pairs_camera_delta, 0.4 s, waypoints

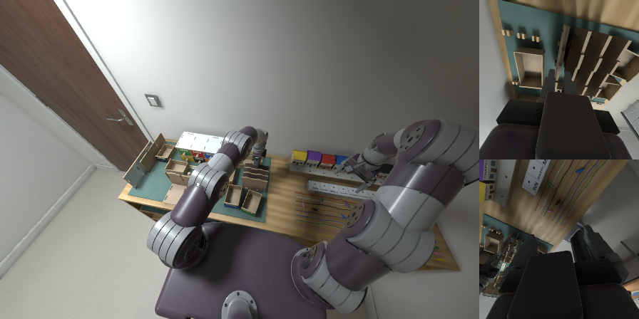R 461 88 679, 0 60 80, 53 68 -51, 94. L 101 16 964, -1 59 81, -20 79 -58, 18. Base. Camera 965, 0 -59 -81

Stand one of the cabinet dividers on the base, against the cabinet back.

R: position x=-1 y=-1 z=+0 | L: position x=-1 y=+20 z=+30 rotation rx=+0.1 ry=+0.1 rz=-0.1 | base forward=+0 left=+0 turn_left=+0.0
